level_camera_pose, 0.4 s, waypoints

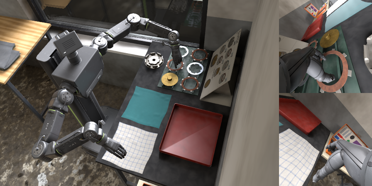R -295 1249 522, 0 100 0, 91 0 -42, 81, tips 13 -10 103, 18 89 104, 3 90 105, -11 90 102, -24 88 86. L 63 1393 1203, 0 100 0, -12 0 99, 33, tips 13 -8 105, 13 -71 105, 5 -36 63, -8 -34 55, -18 -33 50. Base. Camera 1422, -11 81 57, 99 14 0
R426812380500600500591500458081t500500500i500500500m500500500r500500500l500500500 L516848551500600500488500599033t500500500i500500500m500500500r500500500l500500500 B500500500

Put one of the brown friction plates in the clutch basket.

L516849551500600500488500599040t500506500i500493500m501500500
